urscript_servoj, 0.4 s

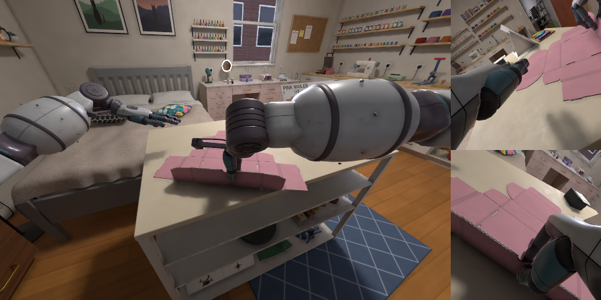R joints 141 37 -96 127 60 -86 93, 670 -13 848, 0 0 -100, 100 -2 0, 0, tips 22 43 152, 29 60 154, 4 59 153. L joints 111 49 -53 66 115 -78 -59, 902 342 872, 9 -26 -96, -32 91 -27, 35, tips 72 -128 92, 38 -177 120, 6 -189 126. Torso joints 220. Base. Head 1 32. Camera 286 2 1185, 85 2 -53, 2 -100 0
servoj([2.4527, 0.6508, -1.6768, 2.2153, 1.0548, -1.5004, 1.6215]) # right
rq_move(255) # right
set_thumb([0.022, 0.043, 0.152]) # right
set_index([0.029, 0.060, 0.154]) # right
set_middle([0.004, 0.059, 0.153]) # right
servoj([1.9437, 0.8584, -0.9231, 1.1544, 1.9996, -1.3578, -1.0256]) # left
rq_move(180) # left
set_thumb([0.072, -0.128, 0.092]) # left
set_index([0.038, -0.177, 0.120]) # left
set_middle([0.006, -0.189, 0.126]) # left
set_torso([0.220])
set_base([0.000, 0.000, 0.0000])
set_head([0.0196, 0.5582])

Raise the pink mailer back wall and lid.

servoj([2.4616, 0.6578, -1.6545, 2.2037, 1.1000, -1.4990, 1.5979]) # right
set_thumb([0.025, 0.074, 0.139]) # right
set_index([0.028, 0.037, 0.142]) # right
set_middle([0.007, 0.050, 0.147]) # right
servoj([1.9346, 0.8316, -0.9172, 1.1067, 2.0024, -1.3656, -1.0753]) # left
set_head([0.0211, 0.5587])
